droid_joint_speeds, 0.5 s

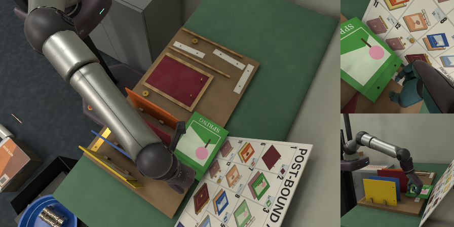R joints 32 75 26 33 -18 58 -25, 713 -260 56, -32 -3 -95, 94 8 -32, 14, tips 15 26 124, 15 67 125, 7 44 74, -10 40 66, -21 39 59. Torso joints 717. Base. Camera 741 -293 702, -21 27 -94, 84 53 -4

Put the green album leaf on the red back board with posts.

[-0.01, 0.04, 0.00, -0.02, 0.00, 0.00, -0.01, 1.00, 0.000, 0.016, 0.000, 0.002, -0.017, 0.000, 0.000, 0.000, 0.000, 0.000, 0.000, 0.000, 0.000, 0.000, 0.000, 0.000, 0.000, 0.000, 0.000]
